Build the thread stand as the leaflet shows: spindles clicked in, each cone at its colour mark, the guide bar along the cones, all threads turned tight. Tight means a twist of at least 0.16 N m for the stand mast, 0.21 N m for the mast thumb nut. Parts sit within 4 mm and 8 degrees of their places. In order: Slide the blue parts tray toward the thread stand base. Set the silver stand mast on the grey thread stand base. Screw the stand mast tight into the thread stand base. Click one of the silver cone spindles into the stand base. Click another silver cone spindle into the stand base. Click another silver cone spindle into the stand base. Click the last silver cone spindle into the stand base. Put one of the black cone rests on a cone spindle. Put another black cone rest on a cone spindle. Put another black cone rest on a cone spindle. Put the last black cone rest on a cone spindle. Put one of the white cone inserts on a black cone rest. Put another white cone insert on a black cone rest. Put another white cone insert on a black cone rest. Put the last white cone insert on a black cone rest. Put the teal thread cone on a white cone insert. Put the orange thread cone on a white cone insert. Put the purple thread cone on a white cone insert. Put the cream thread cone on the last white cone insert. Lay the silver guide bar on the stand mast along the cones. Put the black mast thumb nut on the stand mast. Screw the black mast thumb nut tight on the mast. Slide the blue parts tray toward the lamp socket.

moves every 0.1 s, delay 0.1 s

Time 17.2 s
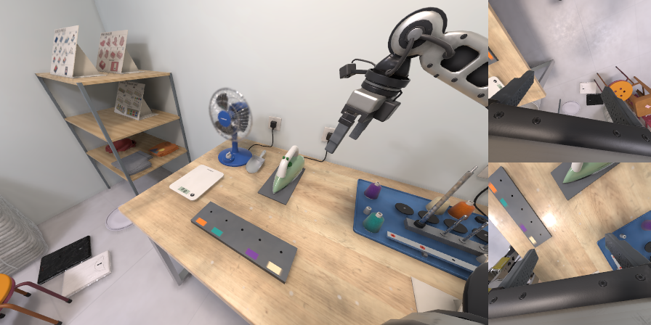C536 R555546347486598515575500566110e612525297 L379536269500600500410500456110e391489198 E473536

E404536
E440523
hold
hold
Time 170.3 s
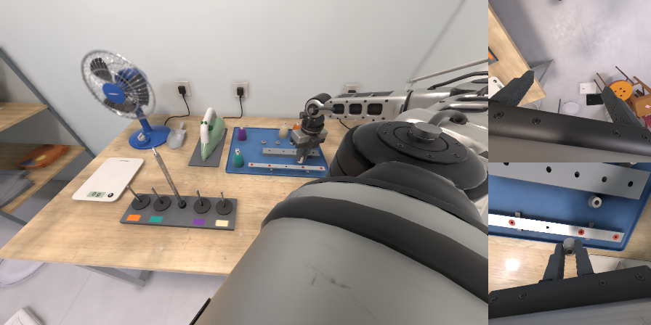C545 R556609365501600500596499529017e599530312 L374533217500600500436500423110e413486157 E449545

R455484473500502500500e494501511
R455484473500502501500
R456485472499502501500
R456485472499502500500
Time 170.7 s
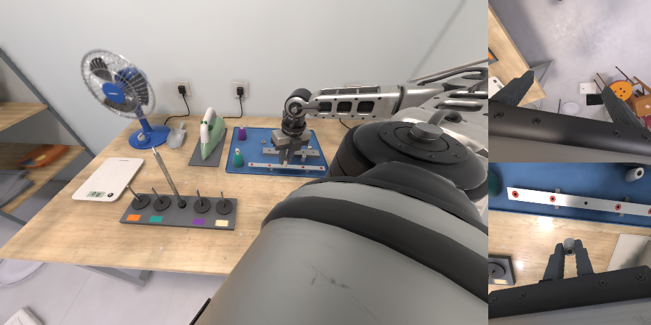C545 R536601353500600501597499526017e597530317 L374533217500600500436500423110e413486157 E449545

R455485472499502500500
R455485472499503500500
R455487472
R454491472500502500500
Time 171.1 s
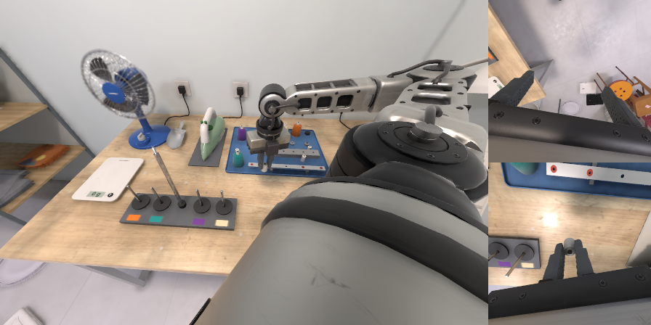C545 R516594340501600500597499522017e587530329 L374533217500600500436500423110e413486157 E449545

R454495472500502501500
R455500472e449499528
R458503474500501500500e447498524
R467504480e457499517
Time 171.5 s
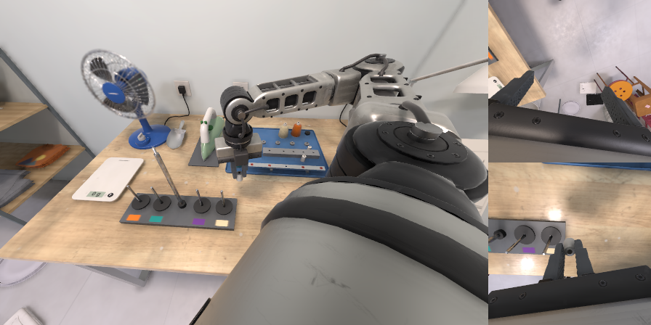C545 R496592328500600500598500520017e566530343 L374533217500600500436500423110e413486157 E449545

R477504486500501501500e470500509
R488502493
hold
R500500500
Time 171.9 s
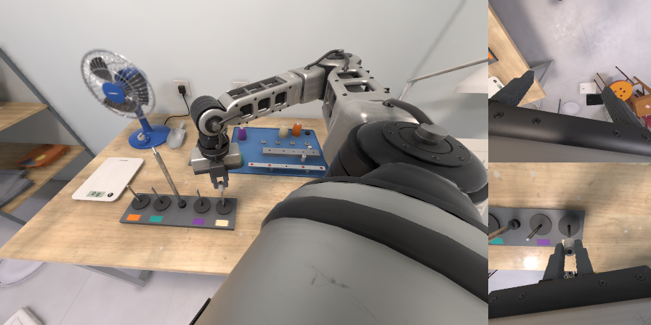C545 R485593322500600500598500519017e552529348 L374533217500600500436500423110e413485157 E449545

hold
R500501500
R500504500
R500507500501500500500
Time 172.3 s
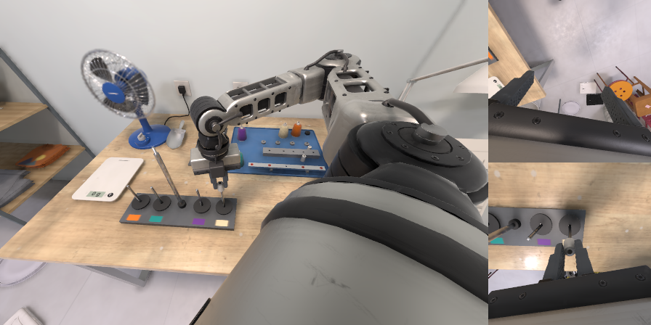C545 R485594322500600500598500519017e552530348 L374533217500600500436500423110e413485157 E449545

R501508500502500500500
R501507500502500500500
R500504500
hold
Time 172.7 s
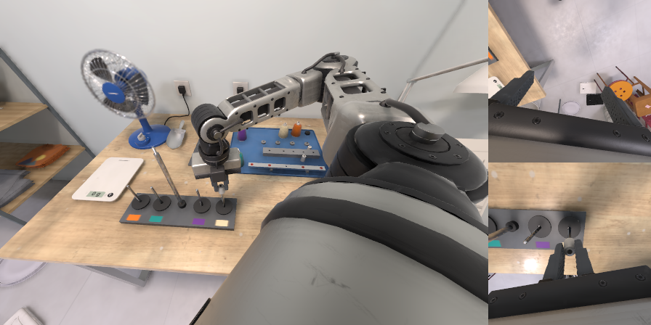C545 R485597322500600503598500519017e551531348 L374533217500600500436500423110e413486157 E449545

hold
R500509500
R500519500
R500526500
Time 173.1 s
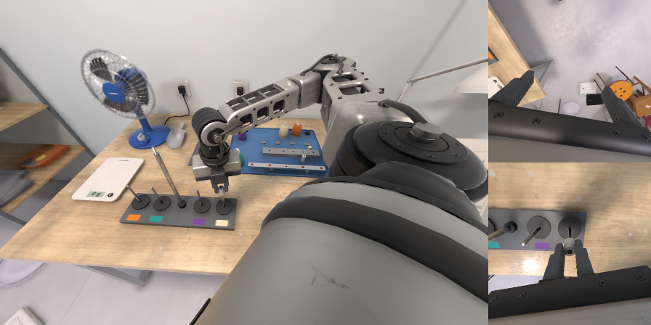C545 R485600322500600503598499519017e551531348 L374533217500600500436500423110e413486157 E449545

R500528500
R500529500
R500528500501500501500
R500523500
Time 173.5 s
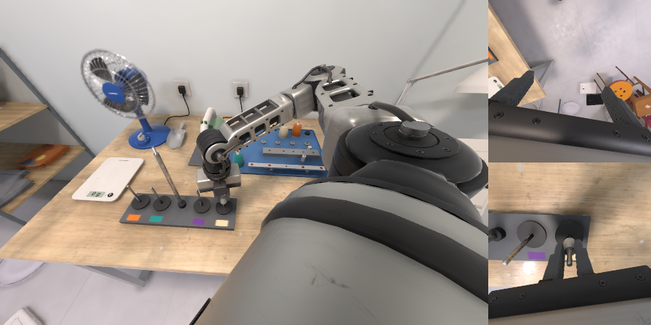C545 R485612322500600503598500519017e549536348 L374533217500600500436500423110e413486157 E449545

R500517500
R500509500
R500503500
hold
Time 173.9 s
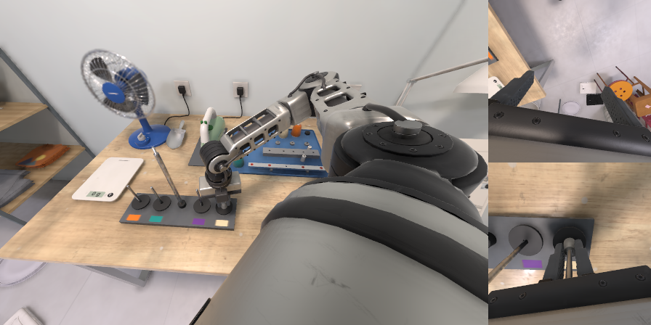C545 R485618322499600504598500519017e548539348 L374533217500600500436500423110e413486157 E449545

hold
R500501500500500500512
hold
hold
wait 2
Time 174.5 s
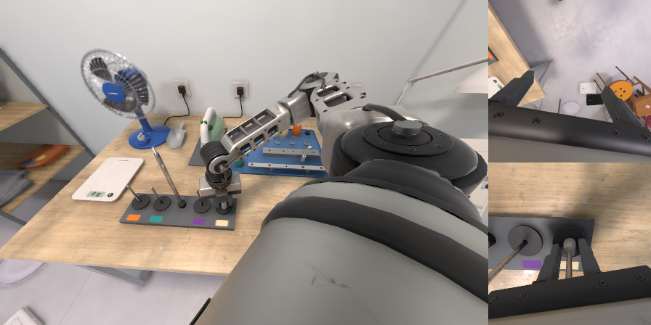C545 R485618322499600503598500519029e548539348 L374533217500600500436500423110e413486157 E449545

hold
R501488507
R501476515499501500500
R504470525499503500500
R509469534500503500500e525484495
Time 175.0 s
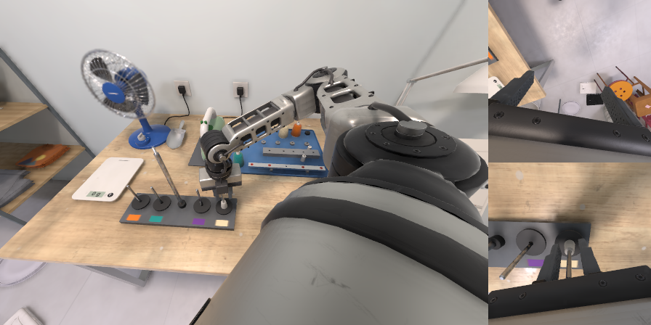C545 R486612326499600503598500518029e550537348 L374533217500600500436500423110e413486157 E449545

R518473539500504499500e531486492
R528480539499504499500e536490488
R537491535499504500500
R543501530500504500500
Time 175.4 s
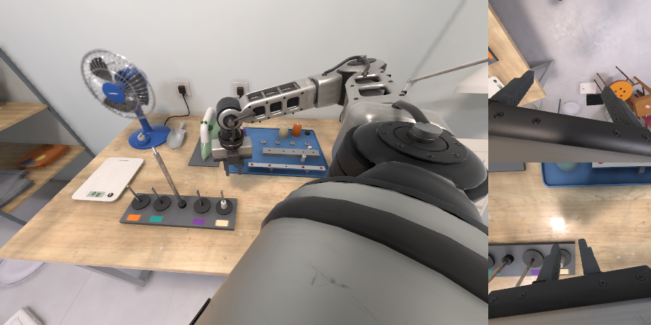C545 R496601343500600502599500512029e564531344 L374533217500600500436500423110e413486157 E449545

R547506527500503500500
R547508526500503500500
R547509525500504499500
R548509526500504499500
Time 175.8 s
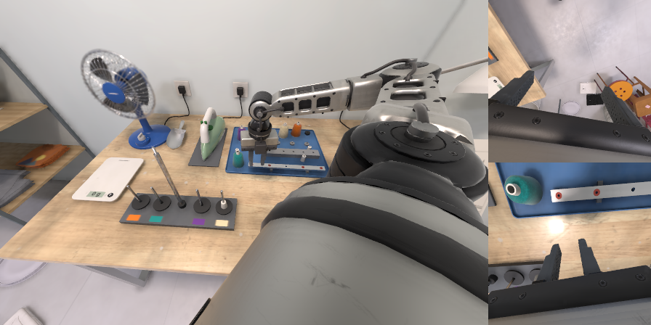C545 R516604354500600501600500507029e581530333 L374533217500600500436500423110e413486157 E449545

R548508526500503500500
R548508525500503500500e518499482
R547509525500504500500e514500486
R547509526500504500500e510500489
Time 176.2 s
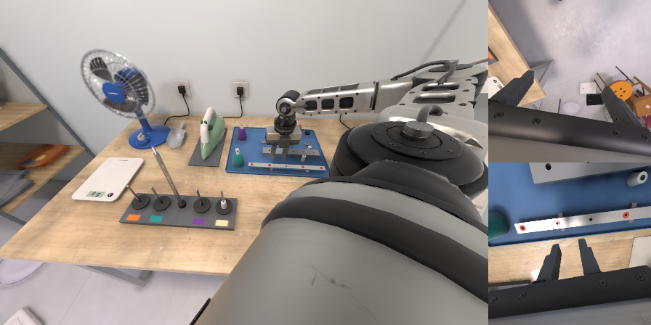C545 R537607366500600501600500501029e591529324 L374532217500600500436500423110e413485157 E449545

R547509525500503500500e507499492
R547509525500503499503e504500496
R545508524500503499500e501501499
R541508522500503500500e499502502
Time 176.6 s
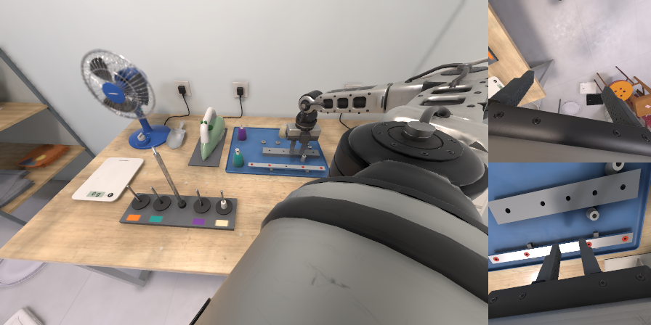C545 R558612377500600500600500496032e594529320 L374533217500600500436500423110e413485157 E449545

R528512515500502500500e497502505
R515515508500502499500e495503506 Le499500500
R506510503
R501503501
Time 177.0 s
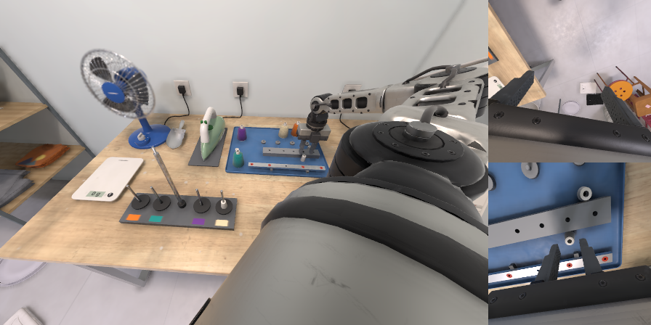C545 R569617382500600500600500493032e593530322 L374532217500600500436500423110e413486157 E449545

hold
hold
R499507500
R500514500
R500517500
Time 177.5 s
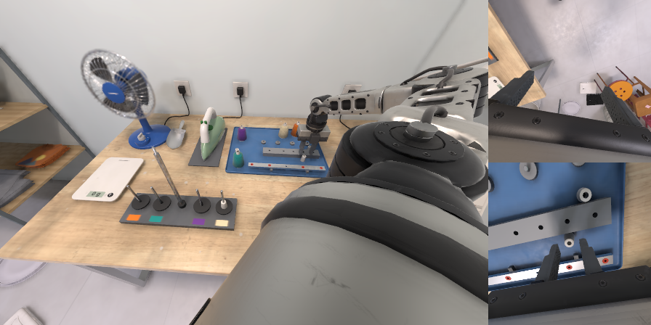C545 R569618382501600500600499493032e592530323 L374533217500600500436500423110e413486157 E449545

R500515501
R499508501
R500502500
hold
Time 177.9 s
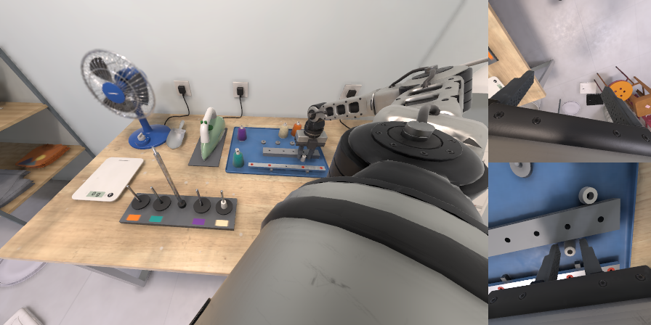C545 R569624383501600500600499493032e590531325 L374533217500600500436500423110e413486157 E449545

R500500500500500500468
hold
hold
hold
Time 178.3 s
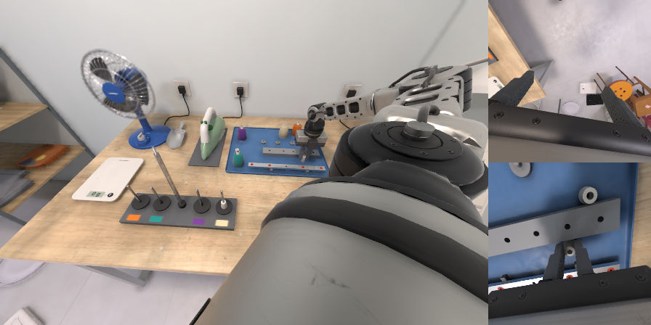C545 R569624383501600500600499493017e590531326 L374533217500600500436500423110e413486157 E449545

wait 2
R497490498
R493480496
R482478489
R469481482
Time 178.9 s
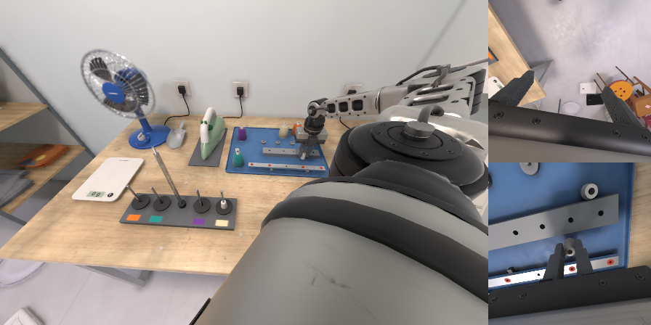C545 R566619381501600500600499493017e591530323 L374533217500600500436500423110e413486157 E449545

R462482477
R459482475e503500497
R456482474e500502501
R455483474e497502504
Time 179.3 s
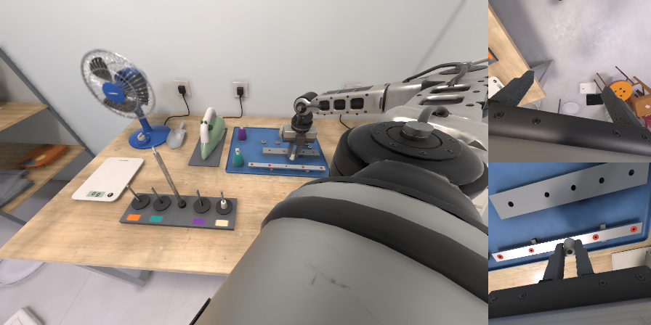C545 R549610371501600500600499493017e594529321 L374533217500600500436500423110e413486157 E449545

R456484474
R456485474
R455485474
R456486474
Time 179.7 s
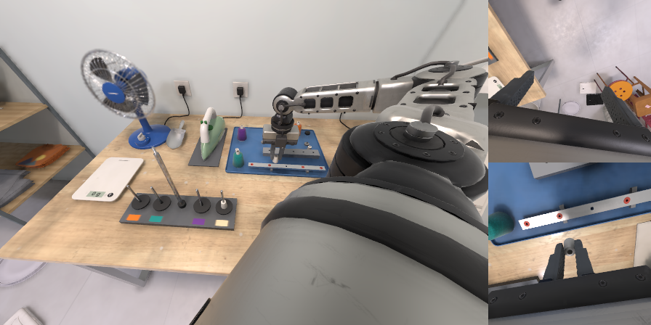C545 R529603360501600500600499493017e591529324 L374533217500600500436500423110e413486157 E449545

R456486474
R455486474
R455486473
R456486473
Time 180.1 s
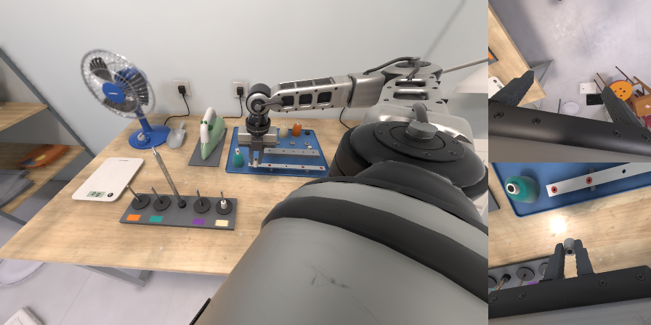C545 R510597348501600500600499493017e581530334 L374533217500600500436500423110e413486157 E449545

R456488474500500501500e462498523
R455490474e457496522
R454493473e451497520
R454497473e448499517
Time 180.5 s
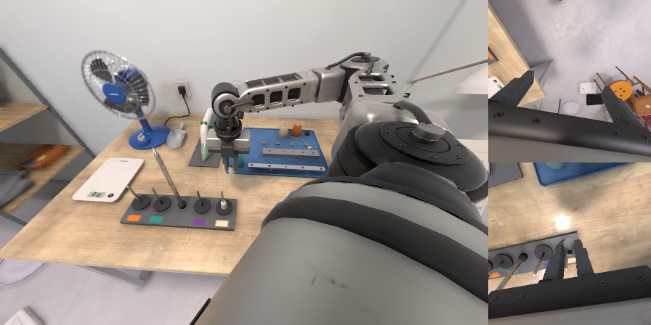C545 R490592336500600500600500493017e564530344 L374533217500600500436500423110e413486157 E449545

R456501474e447499512
R459504475
R467505480
R477504486
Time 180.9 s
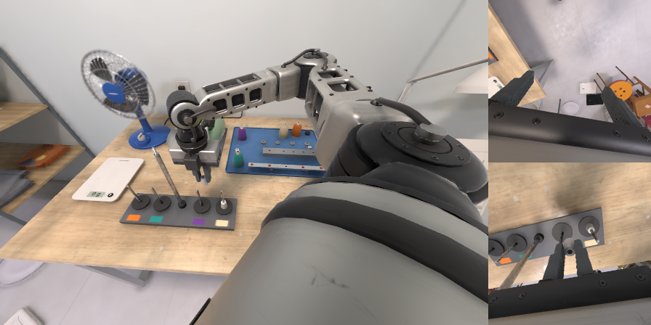C545 R471593325501600500600499493017e541529349 L374533217500600500436500423110e413486157 E449545

R489502493
hold
R500500501
hold
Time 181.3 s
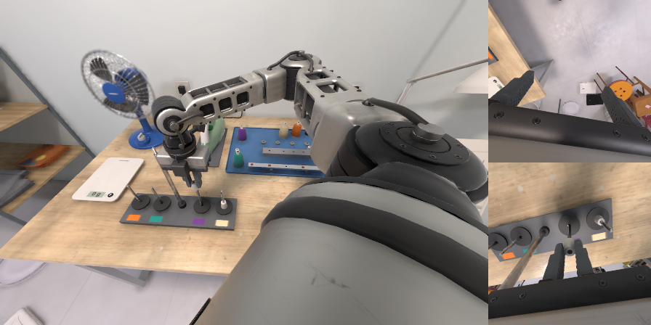C545 R467594323500600500600500493017e533530350 L374533217500600500436500423110e413486157 E449545

hold
R500500500
R500502500
R500505500501500500500
R500507500502500500500
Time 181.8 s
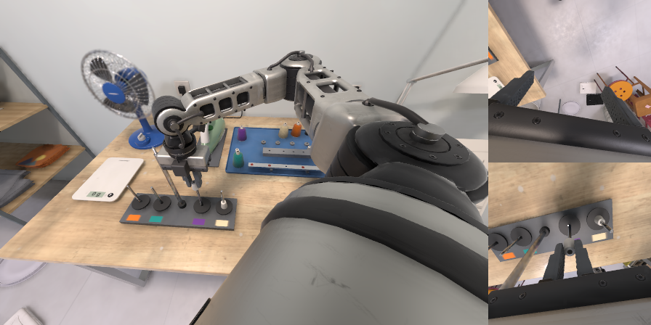C545 R467594323500600500600500493017e533530350 L374533217500600500436500423110e413486157 E449545

R500508500502500500500
R500507500
R500503501501500500500
hold
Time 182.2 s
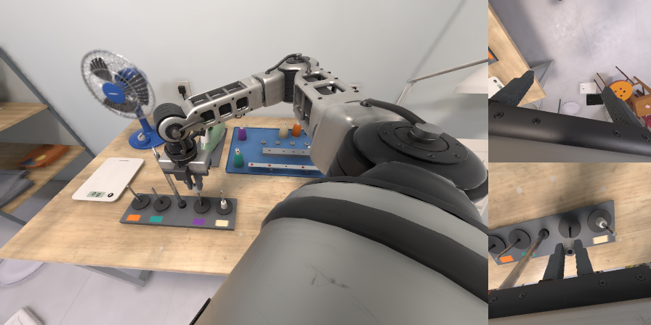C545 R467597323500600502600500493017e532532349 L374533217500600500436500423110e413486157 E449545

hold
R500509500
R500519500
R500526500
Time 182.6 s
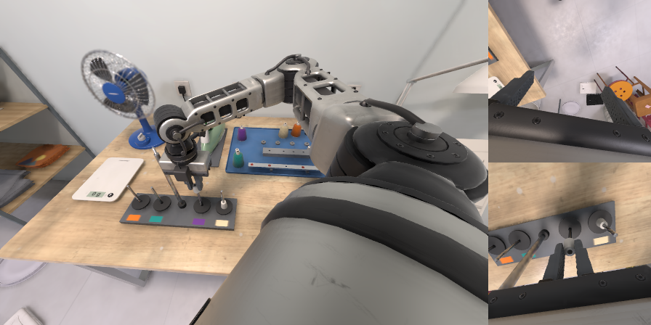C545 R467599323500600503600500493017e532532349 L374533217500600500436500423110e413486157 E449545

R500528500
R500529500
R500528500e496509499
R500524500
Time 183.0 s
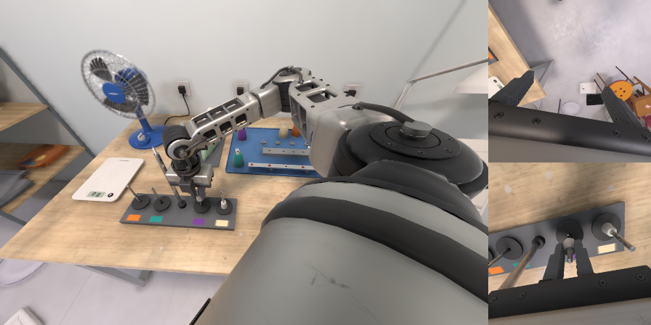C545 R467611323500600503600500493017e531538349 L374533217500600500436500423110e413486157 E449545

R500517500
R500509500
hold
hold
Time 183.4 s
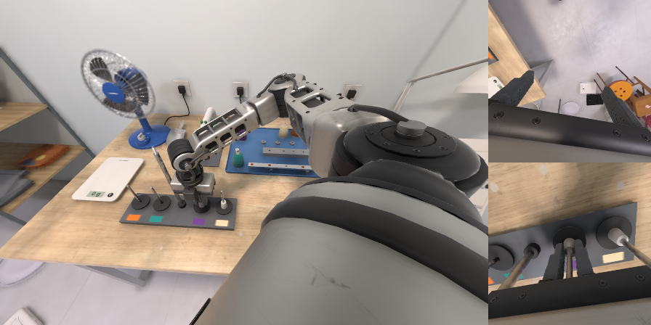C545 R467618323500600503600500493017e529540349 L374533217500600500436500423110e413486157 E449545

R500501500500500500512
hold
hold
hold
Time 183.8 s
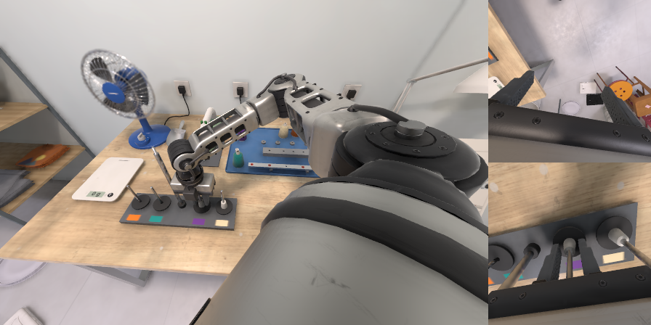C545 R467618323500600503600500493029e529540348 L374533217500600500436500423110e413486157 E449545

hold
hold
R502494508502502500500
R504488519504505499500
R506489533506509499500
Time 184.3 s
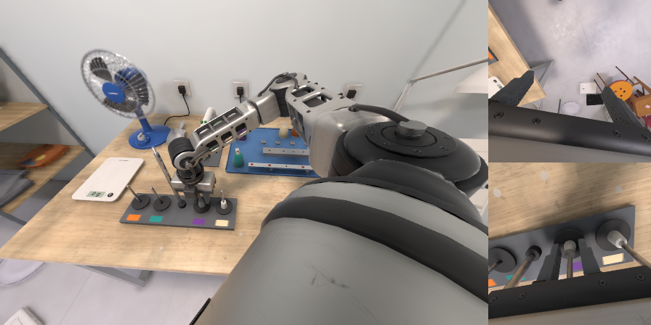C545 R467617326500600505600500490029e530540349 L374533217500600500436500423110e413486157 E449545

R508492545508513499500
R511494551509515498500
R513494552510516497500e509491501
R514494551510516496500
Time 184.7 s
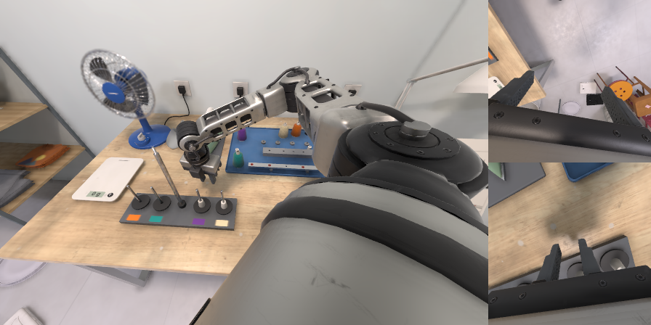C545 R471613345505599516596500471029e535537349 L374533217500600500436500423110e413486157 E449545

R514494550510516496500
R516494548510516495500
R517494547510515495500
R517494546509515495500
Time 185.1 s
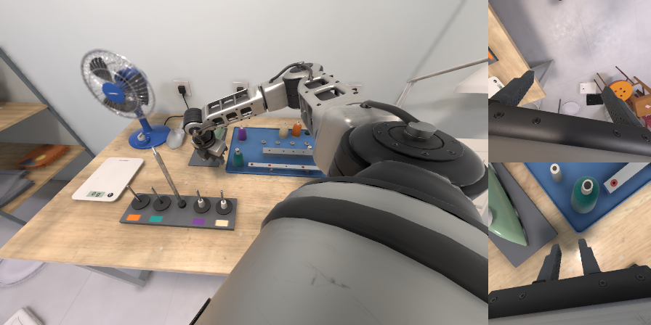C545 R479610370519594529584500446029e537535349 L374533217500600500436500423110e413486157 E449545

R518494545508516494503
R518495544508516493500
R519497542508515493500
R521505534508515492500
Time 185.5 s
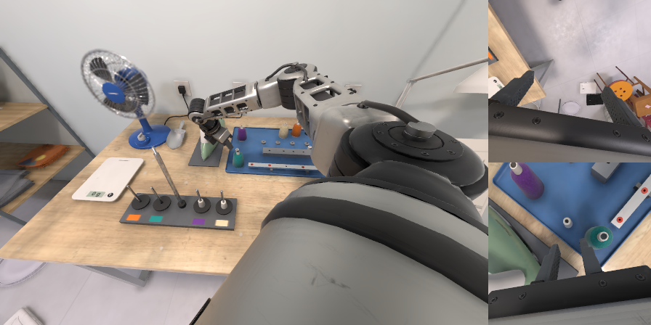C545 R486608387534588533570499429032e534535349 L374533217500600500436500423110e413486157 E449545

R521513524507514493500
R517519510505510495500e489507498
R512519500503506496500e493507498
R506512498
